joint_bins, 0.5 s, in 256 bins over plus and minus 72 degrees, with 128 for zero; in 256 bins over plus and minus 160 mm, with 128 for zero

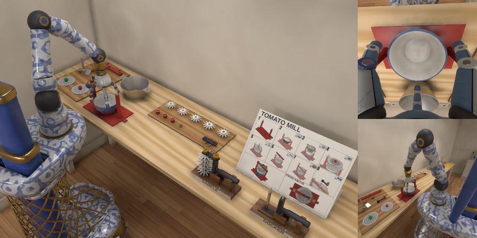R joints -39 24 -56 131 29 40 -79, 383 -65 889, -3 -2 -100, 76 65 -4, 142, tips 0 -85 145, 73 42 146, -73 42 145. Torso joints 510. Base. Camera -864 -1056 1987, 71 32 -63, 40 -91 0

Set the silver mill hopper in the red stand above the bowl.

128 133 115 109 128 148 153 255 128 116 118 140 135 119 116 134 119 128 128 128 128
